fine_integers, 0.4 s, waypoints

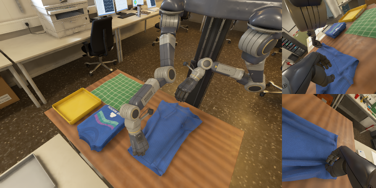R 570 -22 828, -8 -24 -97, 29 92 -26, 1, tips 16 42 122, 20 58 125, 4 59 124, -12 55 122, -28 57 109. L 196 -5 917, 10 -2 -99, -97 24 -10, 26, tips 15 -26 124, 21 -67 125, 4 -67 125, -12 -68 122, -28 -71 109. Base. Camera 834 195 1514, -57 -46 -68, -63 77 1
57044,-2159,82755,-4695,-30427,3965,122,1584,4230,12200,2036,5834,12455,360,5869,12430,-1233,5456,12156,-2787,5656,10925,19587,-519,91696,-18996,24193,-1230,2597,1520,-2642,12438,2094,-6733,12486,400,-6745,12507,-1239,-6806,12158,-2805,-7071,10944,0,0,0

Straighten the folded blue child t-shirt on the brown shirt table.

57010,-2243,82671,-4700,-30475,3679,0,1672,4849,11980,2015,5304,12260,374,5742,12357,-1234,5449,12157,-2779,5652,10926,19556,-463,91714,-18983,24183,-1242,2573,1537,-2649,12373,2097,-6676,12480,378,-6686,12504,-1243,-6844,12162,-2797,-7055,10943,11,6,0
